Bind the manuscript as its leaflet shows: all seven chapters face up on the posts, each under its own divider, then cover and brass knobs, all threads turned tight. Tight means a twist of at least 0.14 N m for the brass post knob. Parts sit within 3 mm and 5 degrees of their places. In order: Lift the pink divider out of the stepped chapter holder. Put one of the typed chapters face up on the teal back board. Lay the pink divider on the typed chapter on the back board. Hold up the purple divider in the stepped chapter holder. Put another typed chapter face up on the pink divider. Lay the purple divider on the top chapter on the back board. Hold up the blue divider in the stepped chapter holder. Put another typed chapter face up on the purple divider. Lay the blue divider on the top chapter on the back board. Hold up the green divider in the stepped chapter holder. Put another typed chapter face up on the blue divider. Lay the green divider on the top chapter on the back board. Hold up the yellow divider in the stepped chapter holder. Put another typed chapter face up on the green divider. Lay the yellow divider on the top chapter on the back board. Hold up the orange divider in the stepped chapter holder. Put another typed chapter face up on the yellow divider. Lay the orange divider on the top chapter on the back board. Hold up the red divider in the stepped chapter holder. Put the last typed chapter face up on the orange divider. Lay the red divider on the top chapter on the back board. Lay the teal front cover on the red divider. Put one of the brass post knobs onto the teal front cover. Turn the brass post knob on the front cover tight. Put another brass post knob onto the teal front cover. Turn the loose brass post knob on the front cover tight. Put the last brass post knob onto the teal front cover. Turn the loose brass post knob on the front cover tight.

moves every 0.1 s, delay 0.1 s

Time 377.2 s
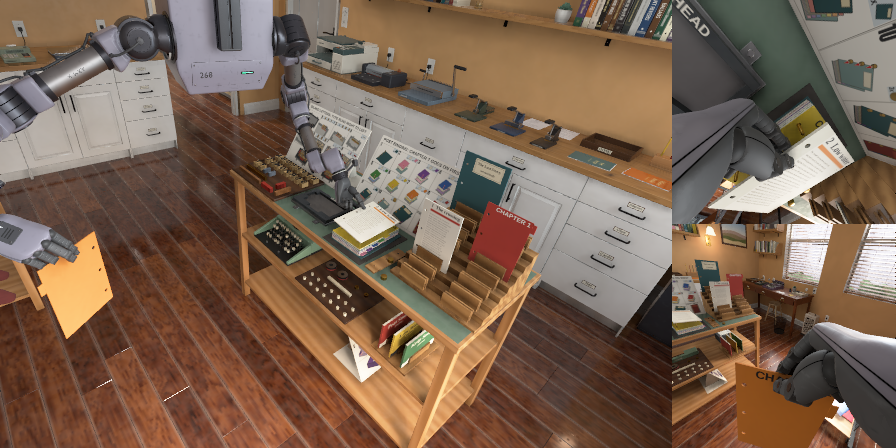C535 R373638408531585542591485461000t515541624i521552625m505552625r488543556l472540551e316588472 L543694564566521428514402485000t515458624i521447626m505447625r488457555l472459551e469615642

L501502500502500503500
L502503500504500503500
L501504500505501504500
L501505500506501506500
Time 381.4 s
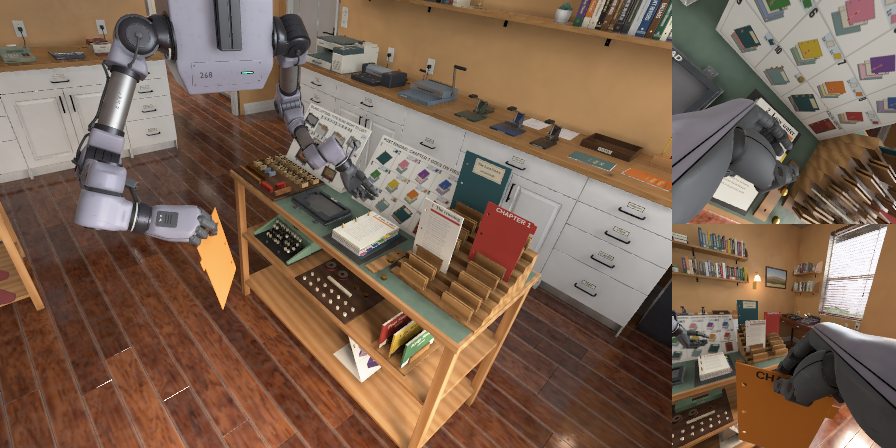C535 R442633433537575555592464487000t515541624i521553625m505552625r488543556l472540551e359623475 L551671554572526436479420444021t515471624i522435625m505435625r489460566l473462559e464622632

R558496521501493494500 L501473473508508475500
R557496521501493494500t504527487i499484493m500487493 L497473470509509474500
R557496521501493494500t505530484i499482491m500485491 L494473469509509474500
R556496520501494495500t506533481i498480490m500484490 L493478472508508478500
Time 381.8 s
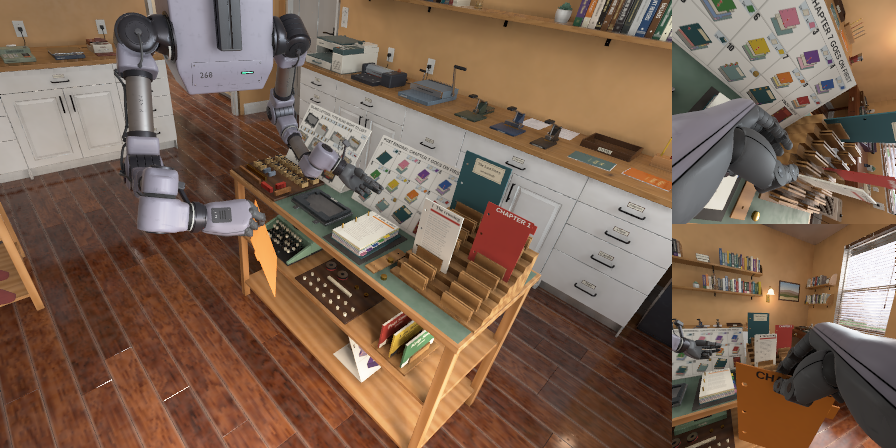C535 R466632441537570561590456495000t515541624i521553625m505552625r488543556l472540551e385627479 L550658543571509430447441439021t515471624i522435625m505435625r489460566l473462559e458627624

R558495521501493494500 L492480472508507480500
R558496521501493494500t506533482 L489479469510508478500
R557496521501494494500 L484478463512510476500
R558496521500494494500 L483481464512509478500
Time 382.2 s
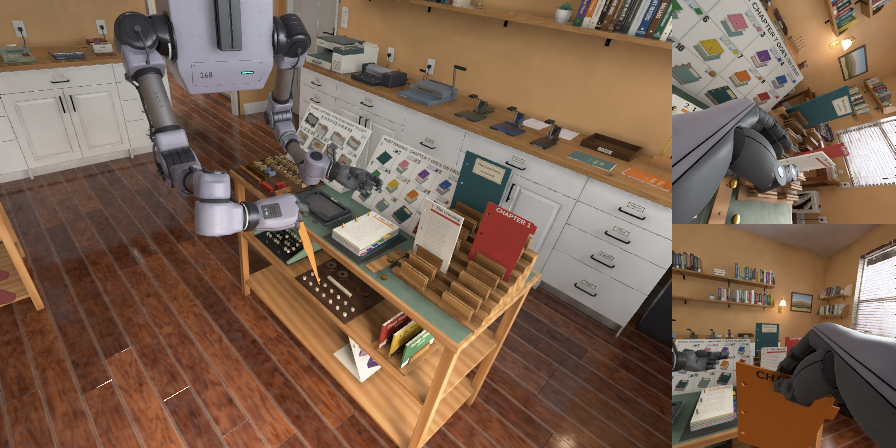C535 R491630450536565566586449503000t515542623i521552625m505552625r488543556l472540551e408622482 L546649530564497423426470440021t515471624i522435625m505435625r489460566l473462559e456630617

R557496521500494494500 L484485468511508481500
R549496518501494495500 L485488470511508482500
R542497515501495496500 L482488467512508481500
R533498511500497497500 L477488459515509478500
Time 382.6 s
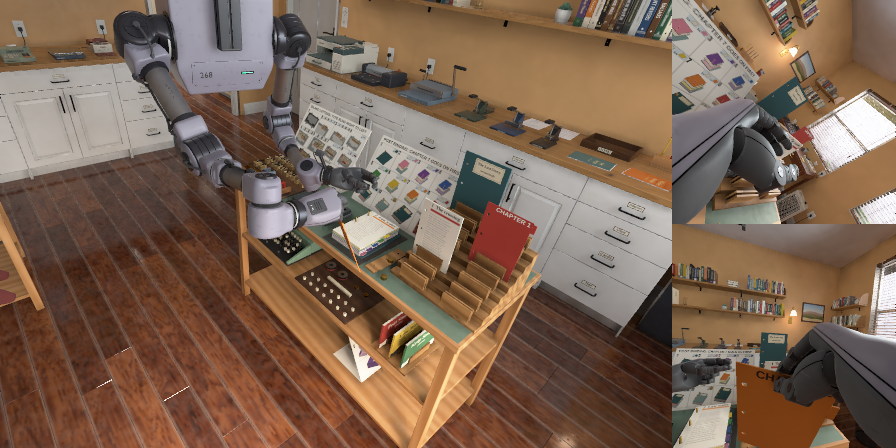C535 R513628458535561571581442511000t515542623i521552625m505552625r488543556l472540551e425611482 L538642516553494416416502447021t515471624i522435625m505435625r489460566l473462559e456632611

R523498507500499497500 L473489453517510476500
R512499503 L471492453518510476500
L474494459516509479500
R500500499499500500500t504526488i499484493m500488493 L481496470512507484500
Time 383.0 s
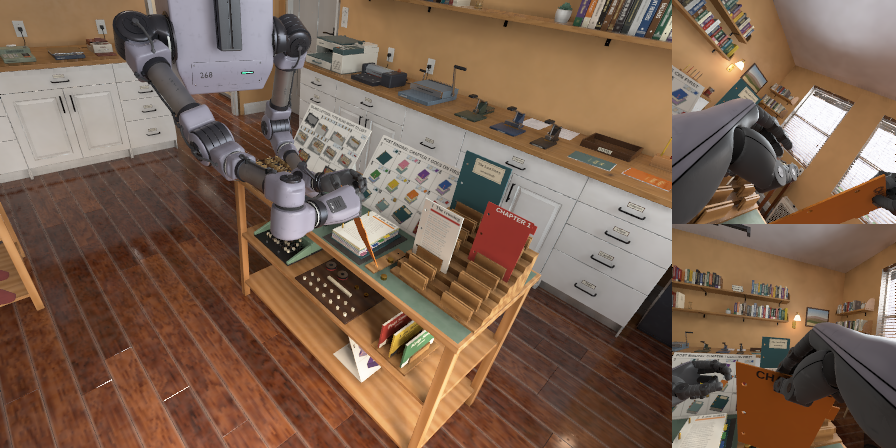C535 R522628461535560572579440512000t515542623i521552625m505552625r488543556l472540551e432602479 L526638497541499409417542462021t515471624i522435625m505435625r489460566l473462559e456635603

Rt504523490i499485494m500489494 L489497481507505490500
R500500500500500500500 L495499492504503495500
Rt504524489
R500500500
